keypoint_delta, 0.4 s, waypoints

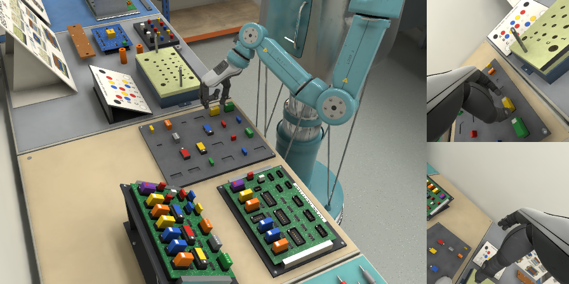R -61 387 936, 0 100 0, -91 0 -42, 96, tips 15 -12 123, 21 106 124, 4 106 125. L 13 738 989, 0 100 0, 91 0 42, 19, tips 15 -23 124, 15 -71 125, 7 -43 74. Base. Camera 780, 1 67 74, 100 -1 0

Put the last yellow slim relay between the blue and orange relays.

R500500500 L500518500504499502496499499t500500500i500499500m500500500 B500500500
